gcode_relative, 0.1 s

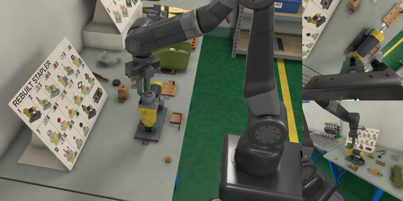R 472 -85 976, 0 0 -100, -71 -70 0, 16. Base. Camera 261 821 1673, 15 -77 -62, -98 -20 1

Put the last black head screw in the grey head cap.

G91 G1 X-0.1 Y-1.1 Z4.7 A0.0 B0.0 C0.0 S22.0
